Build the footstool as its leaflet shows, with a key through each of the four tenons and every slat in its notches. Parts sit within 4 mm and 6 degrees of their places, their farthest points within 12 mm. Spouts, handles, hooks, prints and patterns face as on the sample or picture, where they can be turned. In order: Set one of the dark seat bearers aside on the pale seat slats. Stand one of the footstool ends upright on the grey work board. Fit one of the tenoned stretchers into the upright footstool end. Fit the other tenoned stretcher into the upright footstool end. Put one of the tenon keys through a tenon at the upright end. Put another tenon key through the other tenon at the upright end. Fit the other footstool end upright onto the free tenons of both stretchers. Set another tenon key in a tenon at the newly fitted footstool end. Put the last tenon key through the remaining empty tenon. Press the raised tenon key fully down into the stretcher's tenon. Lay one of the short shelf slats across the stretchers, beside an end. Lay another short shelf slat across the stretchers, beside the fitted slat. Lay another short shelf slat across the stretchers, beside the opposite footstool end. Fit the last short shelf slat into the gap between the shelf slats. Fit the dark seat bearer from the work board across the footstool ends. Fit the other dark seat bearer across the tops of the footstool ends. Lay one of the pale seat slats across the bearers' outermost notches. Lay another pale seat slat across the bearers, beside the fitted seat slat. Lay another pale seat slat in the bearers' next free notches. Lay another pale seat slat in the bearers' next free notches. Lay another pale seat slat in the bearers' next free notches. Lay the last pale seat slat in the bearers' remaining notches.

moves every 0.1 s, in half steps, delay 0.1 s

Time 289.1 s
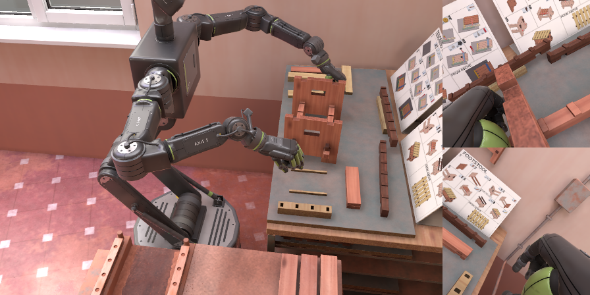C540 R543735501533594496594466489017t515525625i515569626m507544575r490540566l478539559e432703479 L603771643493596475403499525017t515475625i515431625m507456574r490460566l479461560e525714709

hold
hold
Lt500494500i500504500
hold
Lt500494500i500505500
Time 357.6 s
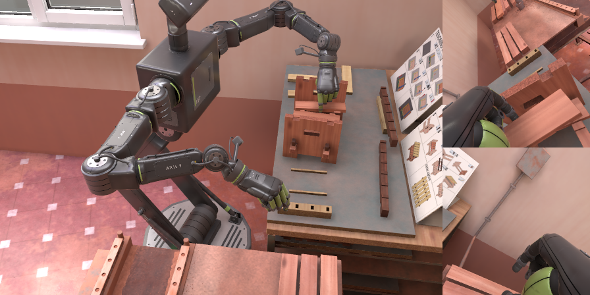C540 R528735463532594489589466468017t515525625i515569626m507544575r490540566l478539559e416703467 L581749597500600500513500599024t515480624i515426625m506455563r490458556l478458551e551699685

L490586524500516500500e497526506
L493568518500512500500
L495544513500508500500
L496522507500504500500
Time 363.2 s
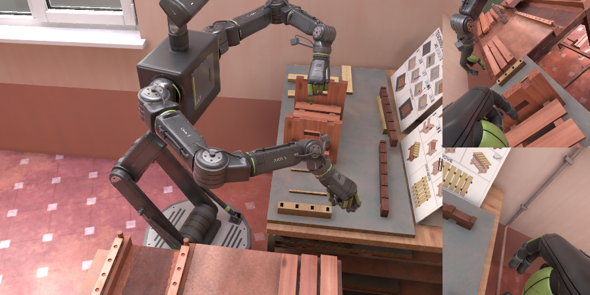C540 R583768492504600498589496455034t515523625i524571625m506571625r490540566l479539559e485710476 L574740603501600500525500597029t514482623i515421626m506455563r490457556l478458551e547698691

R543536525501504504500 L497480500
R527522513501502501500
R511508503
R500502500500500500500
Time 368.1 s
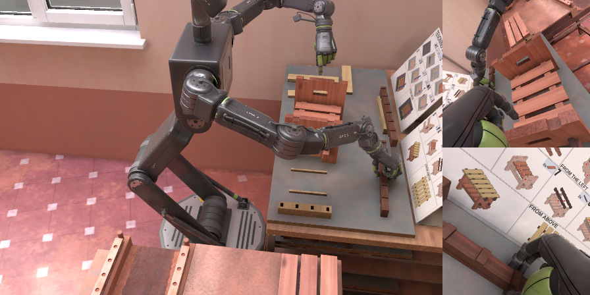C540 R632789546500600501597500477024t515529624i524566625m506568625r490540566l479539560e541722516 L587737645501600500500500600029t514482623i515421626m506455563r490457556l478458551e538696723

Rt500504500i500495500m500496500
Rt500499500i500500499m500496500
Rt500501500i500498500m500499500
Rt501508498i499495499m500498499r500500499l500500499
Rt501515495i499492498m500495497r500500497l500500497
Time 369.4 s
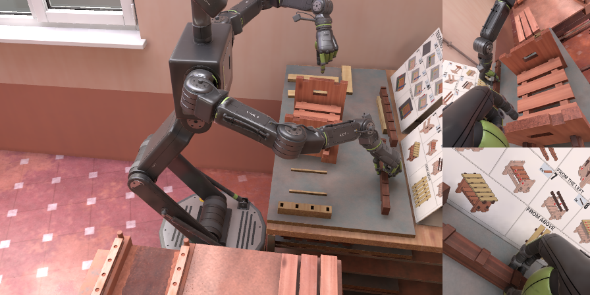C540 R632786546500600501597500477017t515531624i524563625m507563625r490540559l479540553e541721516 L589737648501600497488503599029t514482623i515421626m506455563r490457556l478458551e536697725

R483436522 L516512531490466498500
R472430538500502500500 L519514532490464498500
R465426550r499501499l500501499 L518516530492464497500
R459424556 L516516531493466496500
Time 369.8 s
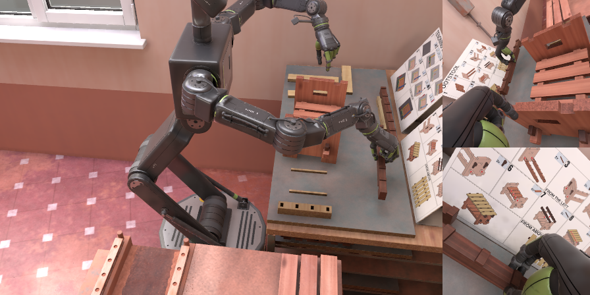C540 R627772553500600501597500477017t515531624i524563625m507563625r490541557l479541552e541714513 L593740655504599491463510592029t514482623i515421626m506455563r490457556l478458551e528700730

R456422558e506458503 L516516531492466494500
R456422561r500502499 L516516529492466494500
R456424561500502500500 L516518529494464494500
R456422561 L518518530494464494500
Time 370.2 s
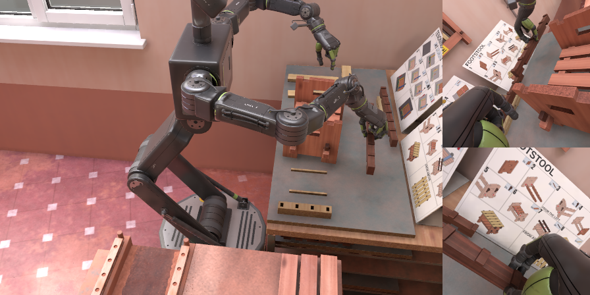C540 R618756566501600500597499476017t515531624i524563625m507563625r490543556l478542551e542706513 L597744662511599487441517579029t514482623i515421626m506455563r490457556l478458551e521702733

R456424561 L518520530493466493500
R456424561 L516522529493466493500
R456430564501502501500e515458539 L516522529495464491500
R455438566e513458540 L516522529495464491500
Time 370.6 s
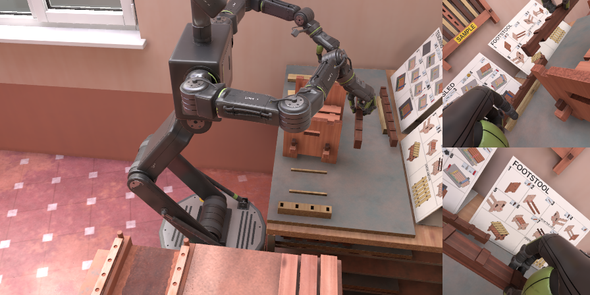C540 R609740580501600500597499475017t515531624i524563625m507563625r490543556l478542551e544698518 L602749669519597486423524559029t514482623i515421626m506455563r490457556l478458551e515704736

R450456570 L516524529496466493500
R448482572 L516526529496466493500
R452508568500502500500 L515526527497466491500
R458526557 L515524524497468491500
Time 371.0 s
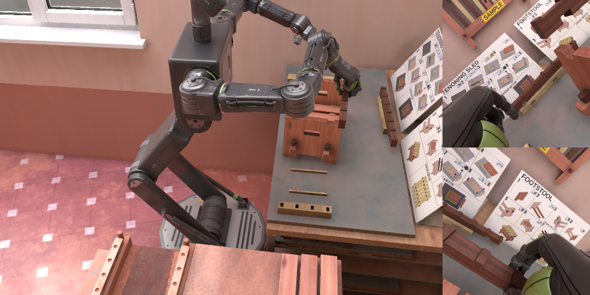C540 R599733595501600501597500475017t515531624i524563625m507563625r490543556l478542551e547692528 L606756676528595489412530537029t514482623i515421626m506455563r490457556l478458551e513704736

R468532542 L511518517497476491500
R481528524 L507510510497484494500
R490518510 L503502506500490497500
hold
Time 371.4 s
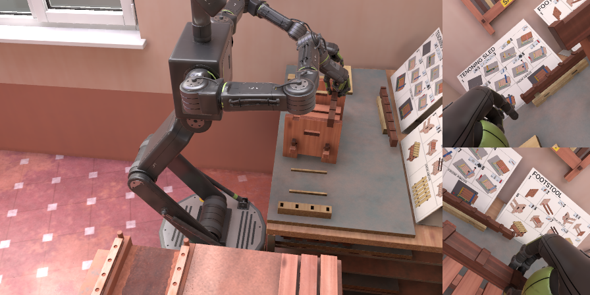C540 R593740604501600500597499474017t515531624i524563625m507563625r490543556l478542551e550695535 L609759680534594492409535522029t514482623i515421626m506455563r490457556l478458551e513705736

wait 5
L497498500
hold
hold
hold
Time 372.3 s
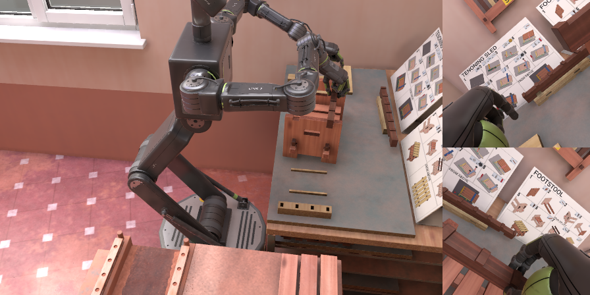C540 R593741604501600500597500474017t515531624i524563625m507563625r490543556l478542551e550696535 L609760680534594493409535521029t514482623i515421626m506455563r490457556l478458551e513705736

R499500499
R499504499
R499508499500502500500
R499512499
R500514497
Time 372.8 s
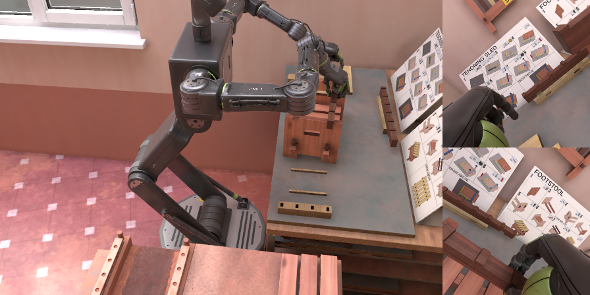C540 R593742604500600500596500473017t515531624i524563625m507563625r490543556l478542551e550697535 L609760680534594493409535521029t514482623i515421626m506455563r490457556l478458551e513705736

R500512497
R499510499
R499510499
R496510498e500500500
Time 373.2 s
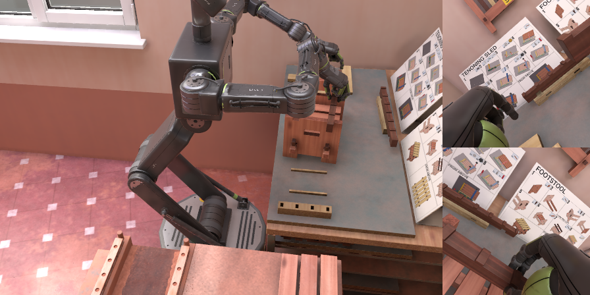C540 R594745604500600500596500473017t515531624i524563625m507563625r490543556l478542551e550699535 L609760680534594493409535521029t514482623i515421626m506455563r490457556l478458551e513705736

R496508498
R499504499
R499504499
hold
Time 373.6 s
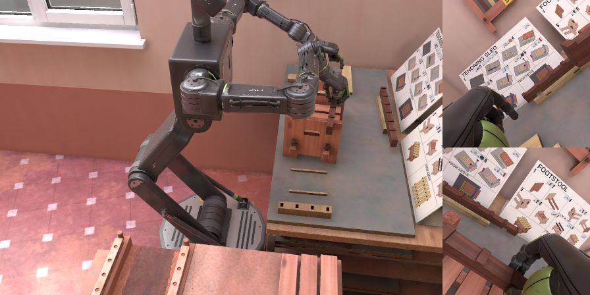C540 R594748604500600500596500473017t515531624i524563625m507563625r490543556l478542551e550699535 L609760680534594493409535521029t514482623i515421626m506455563r490457556l478458551e513705736

hold
hold
Lt500501501i500499500m500500501
Lt500507502i501492501m500504510
Lt500517502i504486501m498494540r500502502l500501501
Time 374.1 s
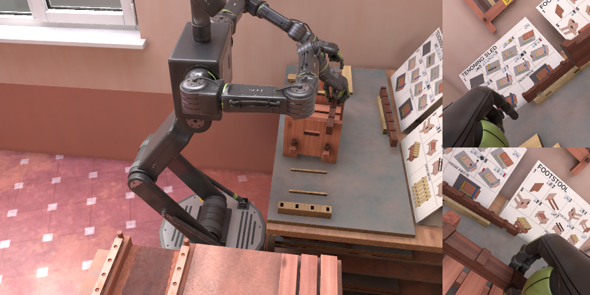C540 R594748604501600500596499473017t515531624i523563625m507563625r490543556l478542551e550699535 L609760680534594493409535521030t514483624i515421626m506456564r490457556l478458551e513705736

Lt501520501i505479499m499460558r500501504l501502503
Lt501518499i506482498m499443547r500503507l501501505
Lt501513498i505489498m501448519r500501507l501501504
Lt500508498m502474502
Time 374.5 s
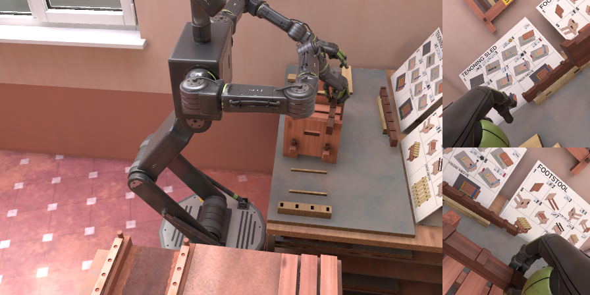C540 R594748604501600500596499473017t515531624i523563625m507563625r490543556l478542551e550699535 L609760680534594493409535521086t515506625i521396625m505412626r490460562l478460555e513705736

Lm501488499r500500502l500500502
Li501499500r500500502l500500502
Rt502515496i499492498 Lt500498501i500501501m500501500l500501503
R496502498t501507498i500496499m500497499 Lt500484501i500512501m500512500
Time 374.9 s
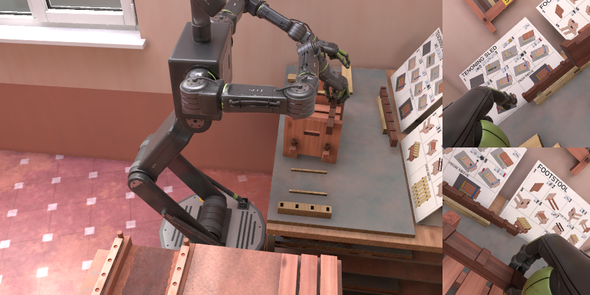C540 R594748604501600500596499473017t515531624i523563625m507563625r490543556l478542551e550699535 L609760680534594493409535521096t515512623i524395624m506394625r490460566l478460558e513705736

Rt500499500i500501500m500501500 Li500512501
Rt500498500i500502500m500502500 Lt500489500i500512500m500512500
Rt500496500i500504500m500504500 Lt500495500i500511500m500512500
Rt500493500i500508500m500507500r500498502l500499502 Lt500500498i500511500m500512500
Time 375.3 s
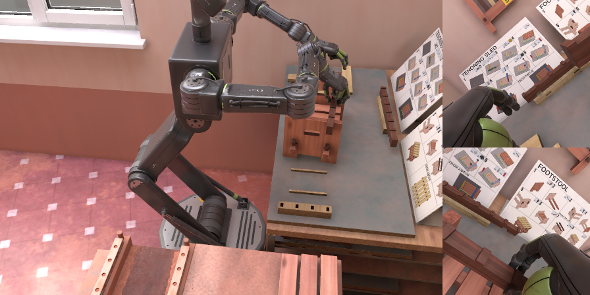C540 R594748604500600500596500473021t515529624i524565625m507565625r490543556l478542551e550699535 L609760680534594493409535521071t515495627i523410626m506409625r490460566l478461559e513705736

Rr500499504l500499503 Lt500498498i500511500m500512500
Rt500496500i500504500r500498507l501497504 Lt500491500i500511500m500512500
Rl501499505 Lt500489500i500505500m500505500
Rr500500504l500500503 Lt500489500i500505500m500505500
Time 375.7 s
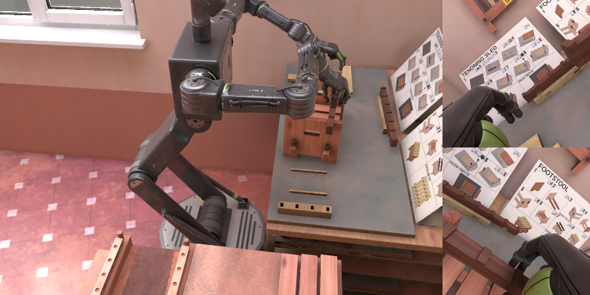C540 R594748604500600500596500473034t515523624i524572626m507572625r490541561l479539555e550699535 L609759680534594493409535521050t515490625i523424626m506425625r490460566l478461559e513705736

Rr500500502l500500503 Lt500495500i500501500m500501500
Rr500500502 Li500505499m500505499r500500499
Lt500496500i500502500m500501500r501500500
Rr500499501l500500501 Li500502500m500502500r500500499
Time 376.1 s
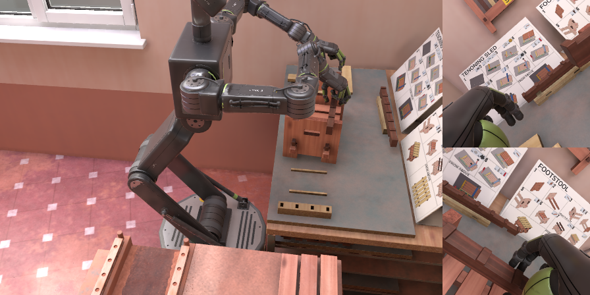C540 R594748604500600500596500473035t515522624i524572625m507572625r490541565l478539559e550699535 L609760680534594493409535521039t515483625i523429625m506429625r490460566l478461559e513705736

Rr500499501 Lt501489498i500504499m500504499r500500498l501500498
R499496499 L503496492t500498500i500499500m500499500r499500500l501500500
R499492499 L513496482500500503500r500500501
R499486499 L528496465501498507500
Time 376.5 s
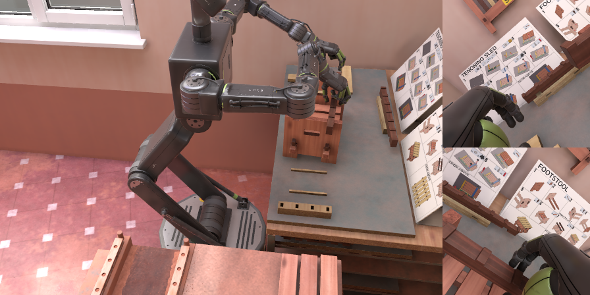C540 R594748604500600500596500473035t515522624i524572625m507572625r490540566l478539559e550699535 L610759679534594493408534521031t515476624i523430625m506430625r490460565l479461559e514705736

R497480497 L544496447503496509500l500500501e576498469
R497474497 L558496431503496511500e599492453
R499470499 L568498421504496513500e606496437
R496474498 L573504417504496516500e606496426
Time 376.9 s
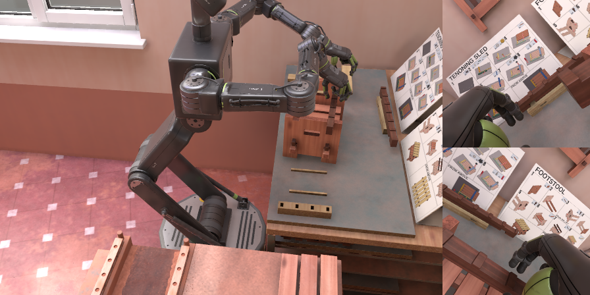C540 R594744604500600500596500473035t515522624i524572625m507572625r490540566l478539559e550697535 L621759667526596495406527519035t515478625i523428625m506428625r490460566l479461560e529705729

R496478498 L573510417504496516500
R496488498 L571514418504494513500
L570518417503494514500
R497496500 L571522418503496514500
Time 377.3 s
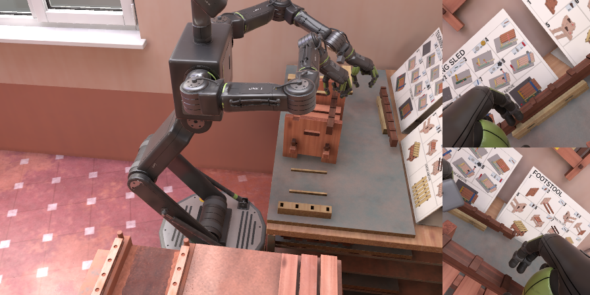C540 R594740604500600500596500473035t515522624i524572625m507572625r490540566l478539559e550695536 L637763650515599498402515516035t515478625i523428625m506428625r490460566l479461560e551704711

L572524420504496513500
L567528425503496511500
L557530435501496510500
L541526453501496507500
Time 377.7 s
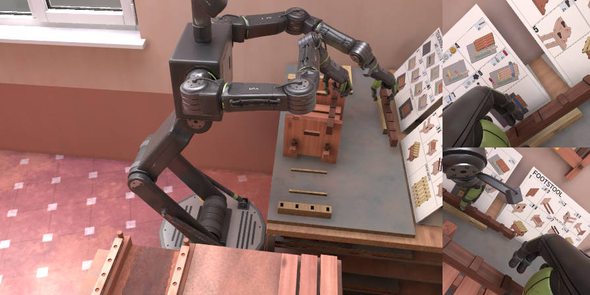C540 R594740604500600500596500473035t515522624i524572625m507572625r490540566l478539559e550695536 L652769633503600500401503514035t515478625i523428625m506428625r490460566l479461560e565707686

L523518469501498504500
L512510486
hold
hold
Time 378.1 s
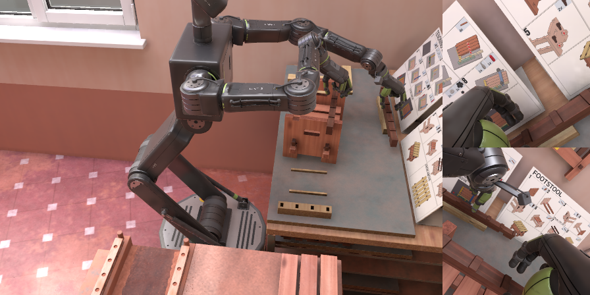C540 R594740604500600500596500473035t515522624i524572625m507572625r490540566l478539559e550695536 L657773627500600501401500512035t515478625i523428625m506428625r490460566l479461560e568711670

hold
L496498498
L496504498
L497510500
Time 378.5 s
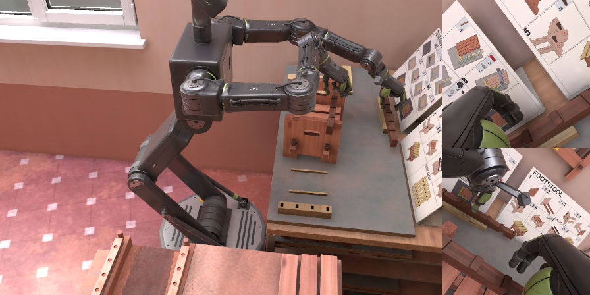C540 R594740604500600500596500473035t515522624i524572625m507572625r490540566l478539559e550695536 L657773627500600501401500512035t515478625i523428625m506428625r490460566l479461560e568711670

L499518501
L497524503e500510489
L496526501
L496520498
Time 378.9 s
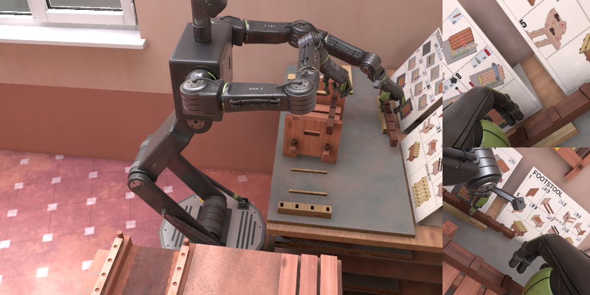C540 R594740604500600500596500473035t515522624i524572625m507572625r490540566l478539559e550695536 L657778628500600501401500512035t515478625i523428625m506428625r490460566l479461560e568713669

L496516498
L497508500
hold
hold
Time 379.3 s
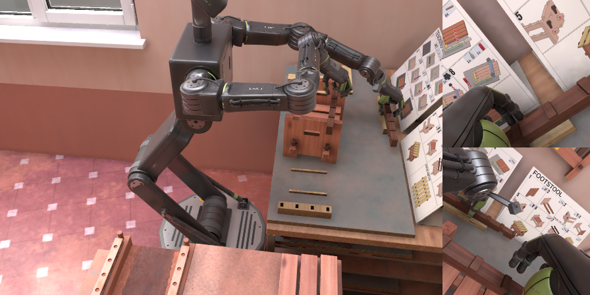C540 R594740604500600500596500473035t515522624i524572625m507572625r490540566l478539559e550695536 L657781628500600501401500512035t515478625i523428625m506428625r490460566l479461560e568715668

hold
hold
hold
L496496498
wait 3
Lt500494500i500505500m500505500
hold
Lt500494500i500505500m500505500
Lt500495500i500505500m500505500
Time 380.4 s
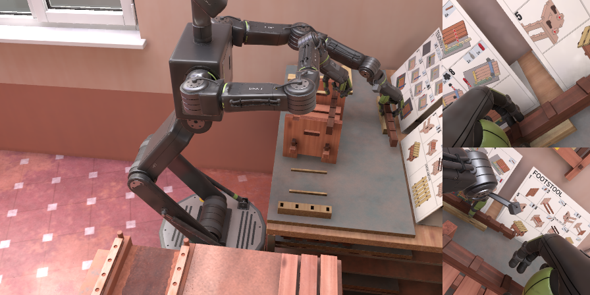C540 R594740604500600500596500473035t515522624i524572625m507572625r490540566l478539559e550695536 L657781628500600501401500512027t515474625i523432625m506432625r490460566l479461560e568715668

Lt500495500i500505500m500505500
Lt500500499i500505500m500505500
Lt500497499i500502499m500501499
Lt501489497i499504498m500503498r500500498l500500498
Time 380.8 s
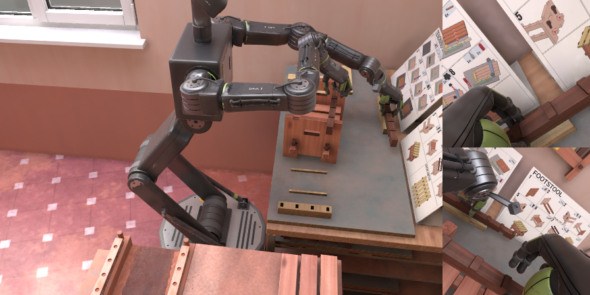C540 R594740604500600500596500473035t515522624i524572625m507572625r490540566l478539559e550695536 L657781628500600501401500512020t515472625i524437626m506437626r490460566l479461560e568715668

Lt501482495i499506498m500505497r500500497
Lt502481494i499508498m500507497r500500497l501500497
R496494493 L496494498t502483495r500500497
R496488484500498497500 L496490498m500508497r500500497l501499497
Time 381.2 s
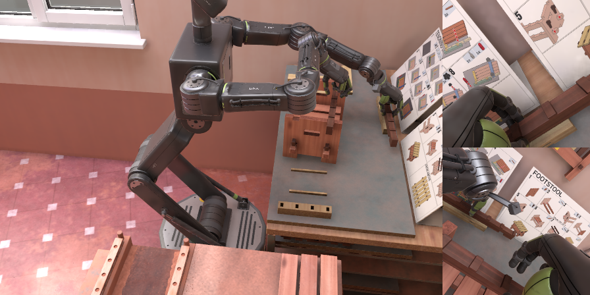C540 R594740604500600500596500473035t515522624i524572625m507572625r490540566l478539559e550695536 L657781628500600501401500512017t515469624i524437625m506436625r490460563l479461557e568715668

R496480467499496496500 L496482498r500500497
R493472446499492493500 L496472498r500500497l500500498
R490470423497490491500e473486423 L492460497r500499497l500500498
R489472405499486490500e458486402 L483446497
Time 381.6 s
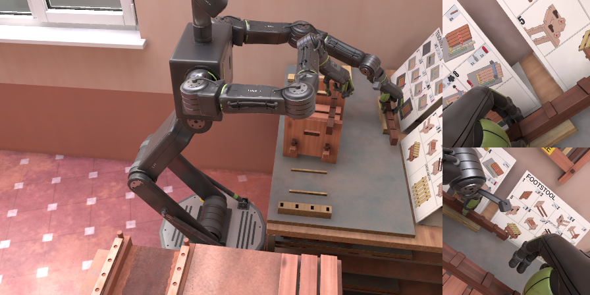C540 R593736595505600500597495477035t515522624i524572625m507572625r490540566l478539559e548694529 L657778628500600501401500512017t515469624i524437625m507436625r490460559l479460554e568714669

R489476397497484489500 L470438495500502500500
R488482395497484489500 L455432493m499508497r499499498l500499498
R488488395499486487500 L442426492500502500500
R489500397499486487500 L431424491500504500500e489450546
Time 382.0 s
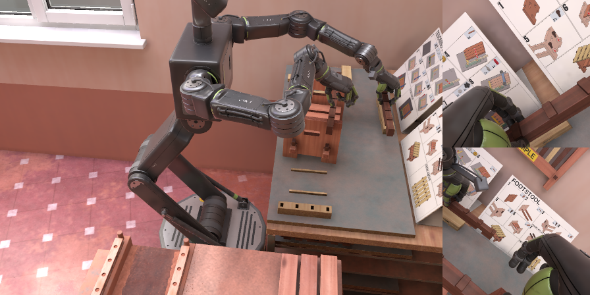C540 R592732573513599499598487489035t515522624i524572625m507572625r490540566l478539559e537693507 L650765626501600501401501513017t515469624i524437625m506436625r490459557l479460552e567707677

R491516401499486487500e416526415 L427424490r500498499l500499499
R489532405497486489500e412526426 L425426488501504501500
R491546409499488490500 L427424487
R491562415500488492500 L425426488
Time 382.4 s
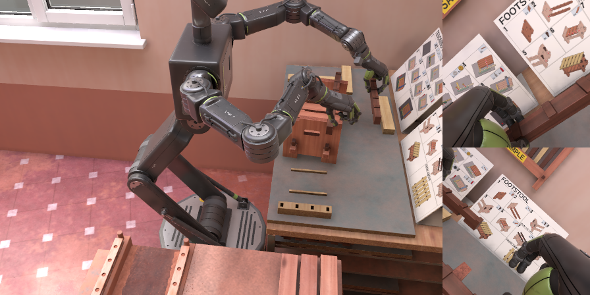C540 R590737552522597500597478499035t515522624i524572625m507572625r490540566l478539559e518698487 L635749624501600501401501516017t515469624i524437625m506436625r490457556l478458551e564696688

R493564418500488489500 L424424490499504501500
R492568419500488489500 L421434490
R492564425502490490500 L417442488501504501500
R493556432500490492500e440510483 L410452487501504501500
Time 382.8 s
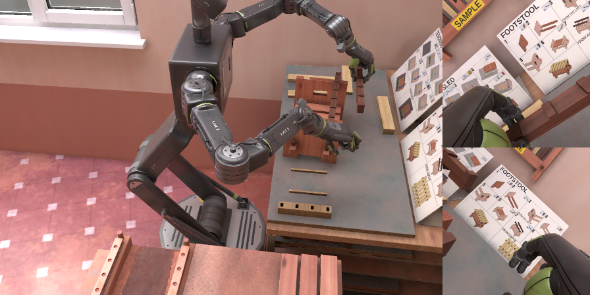C540 R589751534530596503595470508035t515522624i524572625m507572625r490540566l478539559e499707477 L618734621501600500402501518017t516469624i524437625m506436625r490457556l478458551e560689695

R494544445499492493500 L404464487501504501500
R497528465500494494500 L403476488500504503500
R498518483 L401492487500504503500
R499504496 L401502487499504501500e494486503
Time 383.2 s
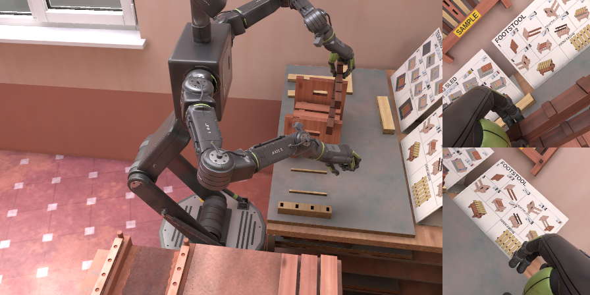C540 R588760523534594505593466513035t515522624i524572625m507572625r490540566l478539559e488708474 L598728618501600501402501521017t516469624i524437625m506436625r490457556l478458551e557683698

L401516487500504500500e499488496
L401526487501504501500e504492490
R499496501 L410532487500504503500
L424534490500504503500
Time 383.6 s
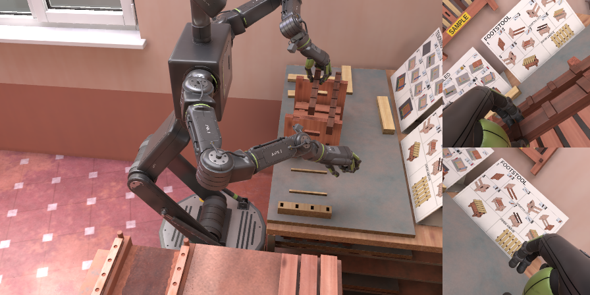C540 R588761523534594505593466513035t515522624i524572625m507572625r490540566l478539559e488709474 L577732614501600501403501524017t516469624i524437625m506436625r490457556l478458551e556681697

L444532493
L463524496
L480512500500502500500
L491504503
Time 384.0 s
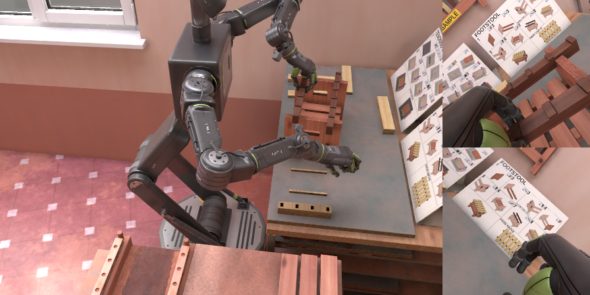C540 R588760522534594505593466513035t515522624i524572625m507572625r490540566l478539559e488709474 L566739612501600501403500525017t516469624i524437625m506436625r490457556l478458551e559683693

hold
hold
hold
hold
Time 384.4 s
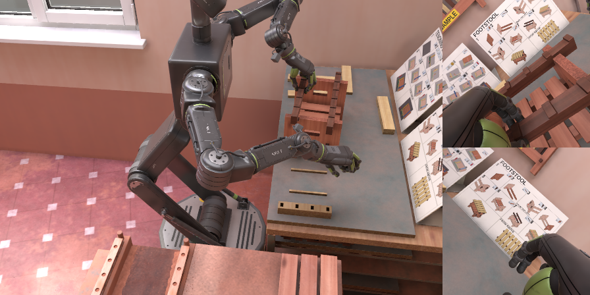C540 R588760523534594505593466513035t515522624i524572625m507572625r490540566l478539559e488709474 L566739612501600501403500526017t516469624i524437625m506436625r490457556l478458551e559683693

hold
R498498504 L501498504
R498498507
hold
hold
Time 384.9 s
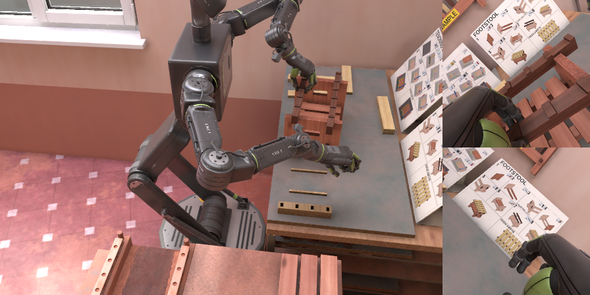C540 R588761523534594505593466513035t515522624i524572625m507572625r490540566l478539559e488709474 L566739613501600501403500526017t516469624i524437625m506436625r490457556l478458551e559683694

R499496501
hold
L499500501
L499504501
L499510501497500500500
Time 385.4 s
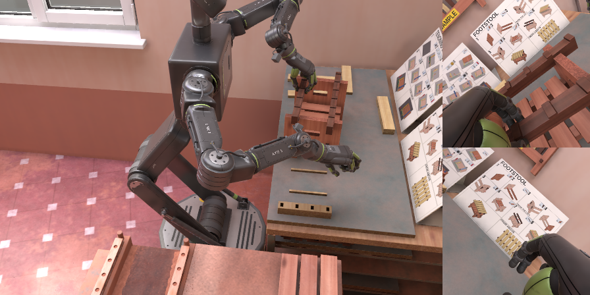C540 R589760523534594505593466513035t515522624i524572625m507572625r490540566l478539559e488709474 L566740613501600501403500526017t516469624i524437625m506436625r490457556l478458551e559683693

L500512500496500501500
L499514501
L500514503497500500500
L499512501
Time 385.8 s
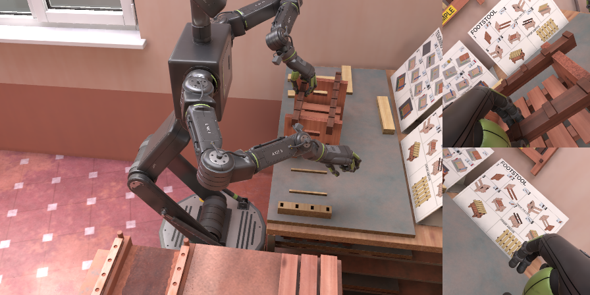C540 R589760523534594505593466513035t515522624i524572625m507572625r490540566l478539559e488709474 L566743612500600499403500526017t516469624i524437626m506436625r490457556l478458551e560686694

L499510501
L497510503
L497510503t501484495i499509497
L499506501
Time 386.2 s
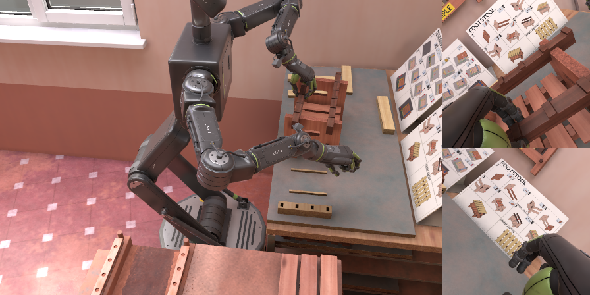C540 R589760523534594505593466513035t515522624i524572625m507572625r490540566l478539559e488709474 L566746612500600498403500526017t515469624i524437625m506436625r490457556l478458551e560688694

L499504501
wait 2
R499498501 Lt501491498i499505499m500504499
Lt500499500i500501500m500501500
Lt500502500i500498500m500498500
Lt500504500i500496500m500496500
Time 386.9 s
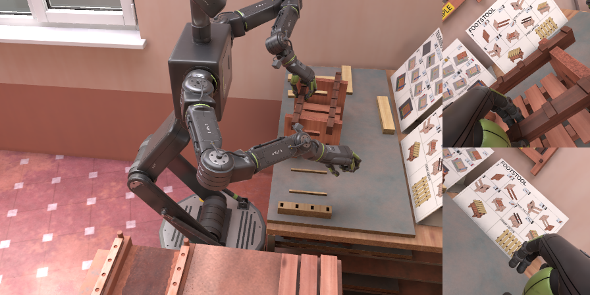C540 R588760523534594505593466513035t515522624i524572625m507572625r490540566l478539559e488709474 L567747612500600498403501526019t515470625i524436626m506436625r490457556l478458551e560689694

Lt500508500i500492500m500492500r500501502l500501501
Lr500502504l500501503
Lr500503505l501502506
Lm500499500r500501506
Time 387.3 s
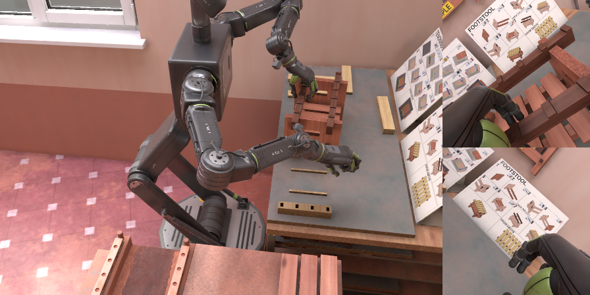C540 R588760523534594505593466513035t515522624i524572625m507572625r490540566l478539559e488709474 L567747612500600498403500526034t515478625i524429626m506428625r490458559l478460553e560689694

Ll500500502
Lr500499503l500500502
Lr500500502l501501502
L499494501r500500502l501501503
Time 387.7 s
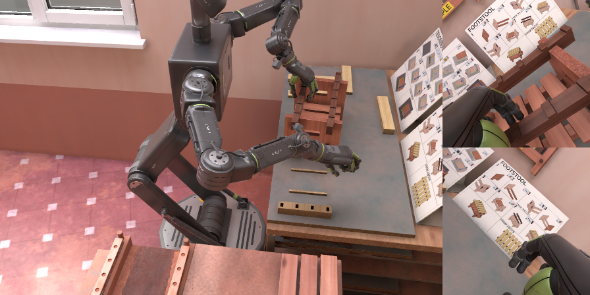C540 R588760523534594505593466513035t515522624i524572625m507572625r490540566l478539559e488709474 L567747612500600498403500526036t515479625i524428626m506428625r490459564l478461557e560689694

L499488501e497488500
L499482501r500501501e496482501
L497476503
L499472501
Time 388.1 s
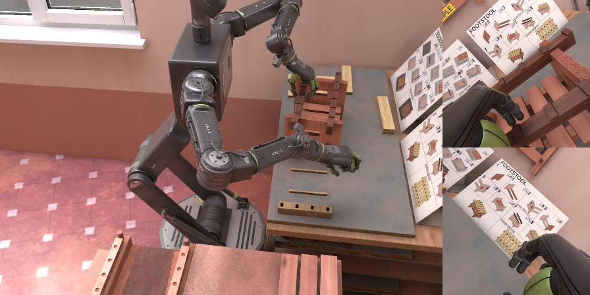C540 R588760523534594505593466513035t515522624i524572625m507572625r490540566l478539559e488709474 L567745612500600498403501526036t515479625i524428626m506428625r490460566l479461559e560687694

L500472503
L500478503
L500486503
hold
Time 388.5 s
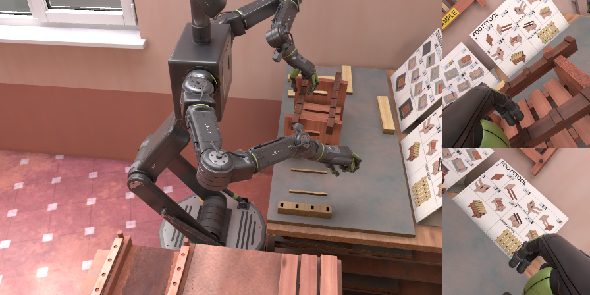C540 R588760523534594505593466513035t515522624i524572625m507572625r490540566l478539559e488709474 L567740612500600498403500526036t515479625i524428626m506428625r490460566l479461560e559684695

L497496503
hold
hold
Li500499500
Lt499507501i498491502m499509495
